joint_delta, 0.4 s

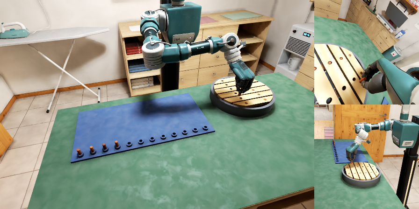R joints 80 13 -83 99 49 -78 62, 534 148 117, 0 0 -100, 91 41 0, 2, tips 15 36 125, 24 57 126, 6 51 126, -10 41 61, -22 40 55. Torso joints 656. Base. Camera 1127 -380 586, -78 17 -61, 24 97 -4

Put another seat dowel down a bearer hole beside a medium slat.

R490471494477491509498498t502505499i499496499m500500500r500500500l500500500 B500500500
